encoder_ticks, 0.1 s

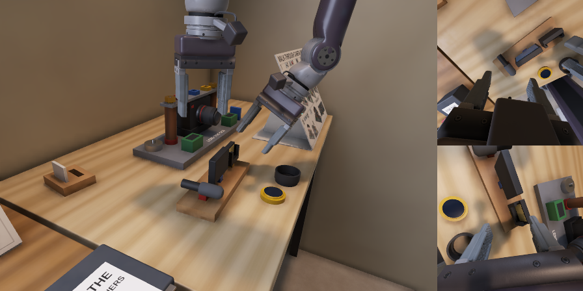R joints -25 45 61 65 1 -23 123, 469 2 98, 48 22 -85, 87 -20 44, 67. L joints -6 54 23 67 0 36 -41, 540 138 193, 1 0 -100, -74 -67 -1, 66. Torso joints 870. Base. Camera 338 583 331, 32 -86 -40, -93 -37 5
1761,2565,2743,2784,2057,1783,3446,67,1977,2659,2308,2810,2044,2457,1578,66,870,0,0,2048

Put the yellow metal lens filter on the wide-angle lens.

1697,2606,2657,2758,2063,2019,3307,67,1977,2659,2308,2810,2045,2457,1577,66,870,0,0,2048
